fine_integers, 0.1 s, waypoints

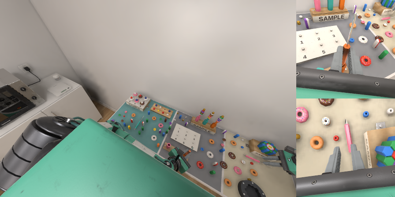R 589 -545 68, 0 42 -91, 100 1 1, 22. L 376 -97 127, 79 -45 -43, -49 -87 0, 13. Base. Camera 123 36 791, 58 33 -75, 49 -87 0
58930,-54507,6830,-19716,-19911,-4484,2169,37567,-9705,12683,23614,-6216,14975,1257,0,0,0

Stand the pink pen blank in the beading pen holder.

58869,-54485,6806,-19716,-19911,-4484,2169,37567,-9705,11483,23581,-6196,15040,609,-3,44,4
